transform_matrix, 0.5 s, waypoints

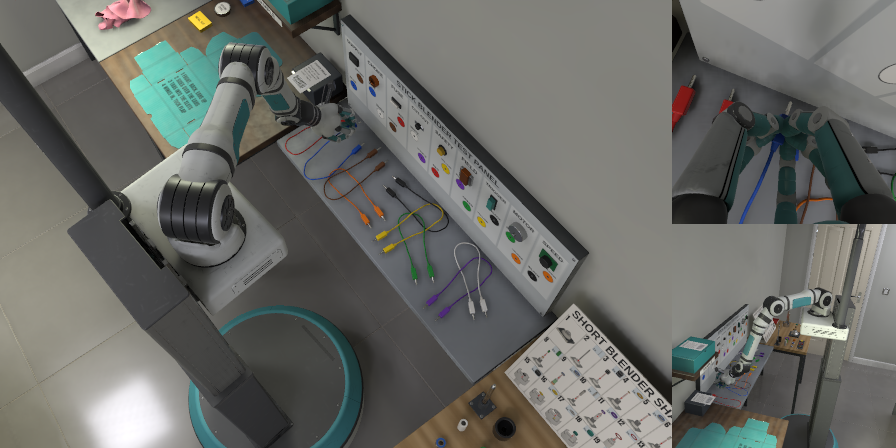R 641 267 65, 66 -23 -72, -52 -82 -22, 7, tips 0 -12 142, 7 -3 140, 5 7 140, -4 14 143, -12 -9 143. Base. Camera -69 -649 1692, 25 38 -89, 75 -66 -7
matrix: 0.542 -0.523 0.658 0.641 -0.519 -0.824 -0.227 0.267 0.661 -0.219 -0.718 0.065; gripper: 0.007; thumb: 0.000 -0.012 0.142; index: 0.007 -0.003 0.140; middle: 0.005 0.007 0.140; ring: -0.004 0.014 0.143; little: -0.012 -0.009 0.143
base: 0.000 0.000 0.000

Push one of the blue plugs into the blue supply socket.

matrix: 0.561 -0.409 0.719 0.642 -0.442 -0.883 -0.158 0.326 0.700 -0.229 -0.677 0.134; gripper: 0.000; thumb: 0.000 -0.004 0.137; index: -0.004 0.001 0.133; middle: -0.002 -0.003 0.133; ring: 0.002 -0.004 0.132; little: 0.003 0.005 0.131
